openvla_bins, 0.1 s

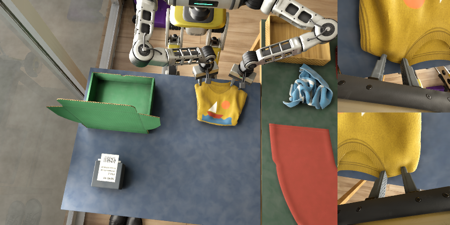R 176 -152 1306, 5 45 89, -96 27 -8, 32. L 334 -134 1300, -6 43 90, -89 -44 15, 32. Base. Camera 1220, 0 -29 -96

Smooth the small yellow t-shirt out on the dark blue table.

128 128 128 128 128 128 62 128 128 128 128 128 128 63 128 128 128
